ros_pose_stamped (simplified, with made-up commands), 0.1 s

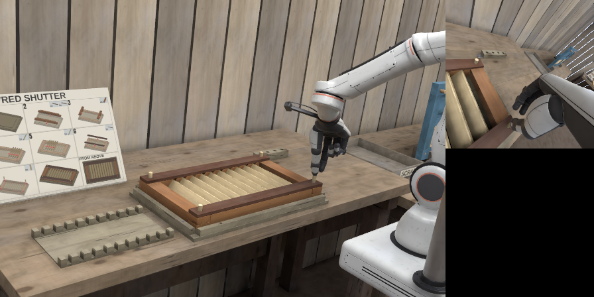R 476 -36 110, -1 0 -100, 49 -87 0, 18, tips 21 47 177, 34 87 178, 8 86 178, -14 57 94, -31 56 84. Base. Camera -585 1319 725, 70 -63 -33, -64 -76 11
pose: {position: {x: 0.4755, y: -0.0362, z: 0.1105}, orientation: {x: -0.967, y: -0.254, z: 0.003, w: 0.001}}
gripper: {position: 0.0178}
thumb: {thumb_x: 0.0211, thumb_y: 0.0472, thumb_z: 0.1769}
index: {index_x: 0.0337, index_y: 0.0865, index_z: 0.1778}
middle: {middle_x: 0.0084, middle_y: 0.0860, middle_z: 0.1777}
ring: {ring_x: -0.0140, ring_y: 0.0571, ring_z: 0.0937}
little: {little_x: -0.0307, little_y: 0.0560, little_z: 0.0840}
base: {forward: 0.0000, left: 0.0000, turn_left: 0.000}

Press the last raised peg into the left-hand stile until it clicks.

pose: {position: {x: 0.4737, y: -0.0358, z: 0.0982}, orientation: {x: -0.967, y: -0.254, z: 0.002, w: -0.002}}
gripper: {position: 0.0179}
thumb: {thumb_x: 0.0211, thumb_y: 0.0470, thumb_z: 0.1770}
index: {index_x: 0.0340, index_y: 0.0871, index_z: 0.1783}
middle: {middle_x: 0.0085, middle_y: 0.0859, middle_z: 0.1778}
ring: {ring_x: -0.0141, ring_y: 0.0571, ring_z: 0.0938}
little: {little_x: -0.0298, little_y: 0.0552, little_z: 0.0843}
base: {forward: 0.0000, left: 0.0001, turn_left: 0.000}
